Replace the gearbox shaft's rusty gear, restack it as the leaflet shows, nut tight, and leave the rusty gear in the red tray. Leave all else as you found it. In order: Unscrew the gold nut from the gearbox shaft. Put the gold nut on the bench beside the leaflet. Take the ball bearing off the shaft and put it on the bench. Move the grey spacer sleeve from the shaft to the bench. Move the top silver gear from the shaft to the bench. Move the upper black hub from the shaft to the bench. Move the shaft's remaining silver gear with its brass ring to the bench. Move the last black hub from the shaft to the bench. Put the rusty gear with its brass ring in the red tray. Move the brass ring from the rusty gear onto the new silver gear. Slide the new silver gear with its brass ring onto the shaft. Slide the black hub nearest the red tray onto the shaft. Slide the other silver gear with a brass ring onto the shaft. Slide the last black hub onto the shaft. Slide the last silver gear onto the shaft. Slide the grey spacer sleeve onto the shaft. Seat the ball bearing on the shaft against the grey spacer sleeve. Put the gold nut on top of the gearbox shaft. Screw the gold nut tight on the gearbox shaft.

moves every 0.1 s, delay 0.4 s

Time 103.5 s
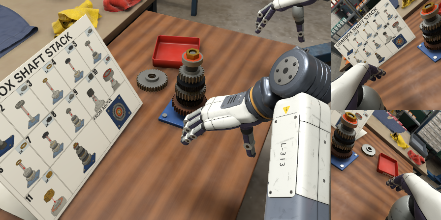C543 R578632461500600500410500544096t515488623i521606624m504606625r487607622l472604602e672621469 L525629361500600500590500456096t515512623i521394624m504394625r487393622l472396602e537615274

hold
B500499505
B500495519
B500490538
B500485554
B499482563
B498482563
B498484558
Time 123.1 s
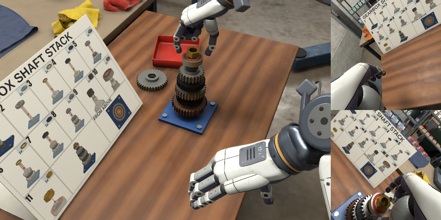C543 R516624430500600500401500515033t515517624i515586625m507544574r490540566l478539559e609601467 L526629332500600500599500483096t515512623i521394624m504394625r487393622l472396602e562615252

R500500500500502500500t500499500i500499500
R500500500500508500500t500504500i500495500r500500499
R500500500501514500500t500499500i500499500
R500500500501518500500t500505500i500494500m501500500
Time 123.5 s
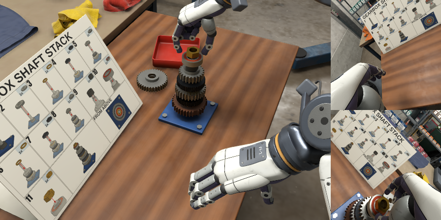C543 R516624430500600500401500515027t515519624i515578625m506544574r490540566l478539559e609601467 L526629332500600500599500483096t515512623i521394624m504394625r487393622l472396602e562615252

R500500500500519500500t500498500i499500500
R500500500500519500500
R500500500500518500500i500502500
R500500500500518500500
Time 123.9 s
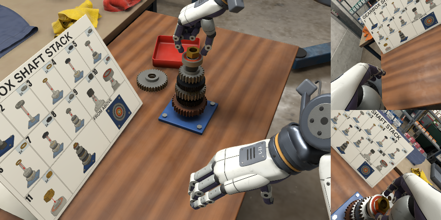C543 R516624430500600500404500527024t515520624i515575625m506544574r490540566l478539559e607600466 L526629332500600500599500483096t515512623i521394624m504394625r487393622l472396602e562615252

R499500500500518500500
R499500500501519500500
R500500500501519500500
R500500500500519500500
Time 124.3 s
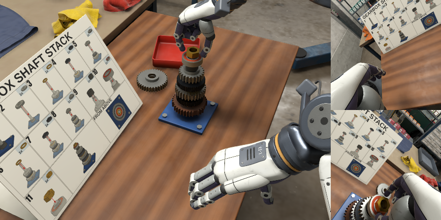C543 R516624430500600500415500553026t515519624i515575625m507544574r490540566l478539559e603599463 L526629332500600500599500483096t515512623i521394624m504394625r487393622l472396602e562615252

R500500499500518500500e489494489
R500500500500518500500e491489490
R500500500500518500500e490486489
R500500500500518499500e491485489
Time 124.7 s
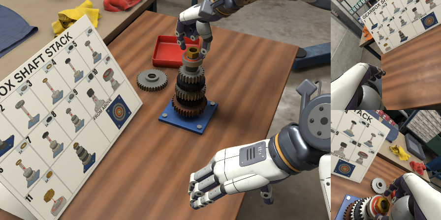C543 R516624430500600500432500573026t515519624i515575625m507544574r490540566l478539559e599598459 L526629332500600500599500483096t515512623i521394624m504394625r487393622l472396602e562615252

R500500499500515500500e492485490
R500501500500509500500
hold
hold
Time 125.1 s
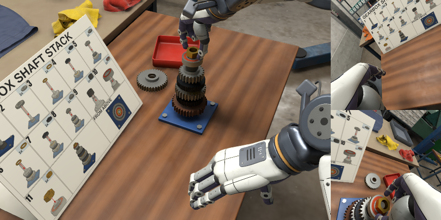C543 R516624430500600500449500586026t515519624i515575625m507544574r490540566l478539559e595594455 L526629332500600500599500483096t515512623i521394624m504394625r487393622l472396602e562615252

Rt500508500i500492500
Rt500512500i500489500
Rt500502500i500499500
Rt501507499i501494499m500500499r500501499l500501499
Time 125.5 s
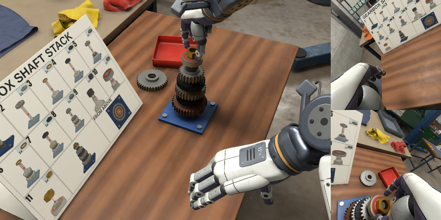C543 R516624430500600500459500591026t515519624i515575625m507544574r490540566l478539559e594591453 L526629332500600500599500483096t515512623i521394624m504394625r487393622l472396602e562615252

Rt501513496i502487496m500500497r500500497l501501498
Rt501520494i502481494r500500497l501501497
R500500500500498500500m500500497r500500497
R500499500500493500500m500500497r500500497l501500498
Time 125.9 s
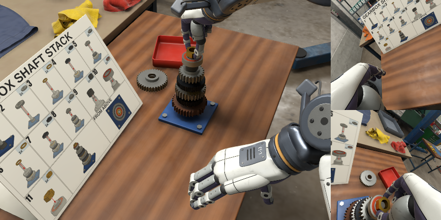C543 R516624430500600500459500591016t515525624i515569625m507544574r490540565l478539559e594592453 L526629332500600500599500483096t515512623i521394624m504394625r487393622l472396602e562615252

R501499501500488500500i503483495m500500497r500500497l500500498
R501498501500484500500m500500497l500500498
R500499500500483500500m500500497r500501497l500500498
R500499500500483500500
